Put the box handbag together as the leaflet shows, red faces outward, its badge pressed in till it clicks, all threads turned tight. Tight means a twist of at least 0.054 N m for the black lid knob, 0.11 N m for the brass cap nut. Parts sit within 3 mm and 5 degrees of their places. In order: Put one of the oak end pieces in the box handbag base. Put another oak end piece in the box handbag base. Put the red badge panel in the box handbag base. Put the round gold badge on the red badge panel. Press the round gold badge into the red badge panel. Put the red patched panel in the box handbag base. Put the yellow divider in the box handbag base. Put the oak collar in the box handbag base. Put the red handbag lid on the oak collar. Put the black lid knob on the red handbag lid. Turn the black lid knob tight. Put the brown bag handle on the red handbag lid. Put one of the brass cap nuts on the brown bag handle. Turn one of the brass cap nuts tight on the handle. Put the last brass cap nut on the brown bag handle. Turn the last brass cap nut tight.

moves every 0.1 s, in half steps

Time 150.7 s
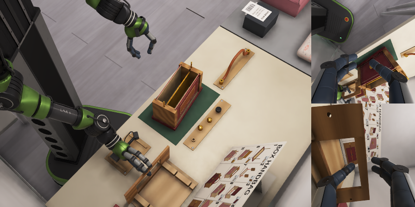C560 R478787352576496435497400503036t500473646i512526646m488526646e379707386 L475770467516596476598488517028t500523645i512478646m488478646e384692527

Rt500506500
Rt500506500i500495500m500495500
Rt500506500i500495500m500495500
Rt500506500i500495500m500495500
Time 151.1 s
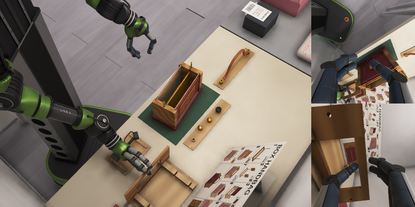C560 R478787352576496435497400503022t500481646i512520646m488520646e379707386 L475770467516596476598488517028t500523645i512478646m488478646e384692527

Rt500501500i500495500m500495500
Ri500495500m500495500
Ri500495500m500495500
Rt500503499i500499500m500499500
Rt500513495i500493497m500493497
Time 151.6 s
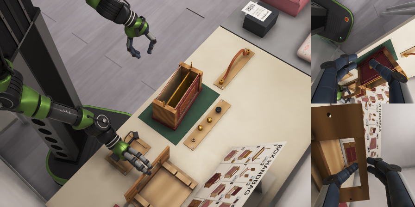C560 R478787352576496435497400503017t500481646i512516647m488516647e379707386 L475770467516596476598488517028t500523645i512478646m488478646e384692527

Rt500523490i500486494m500485494
Rt500528485i500480490m500480490
Ri500480491m500480491
Rt500526487m500479491
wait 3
R498486501
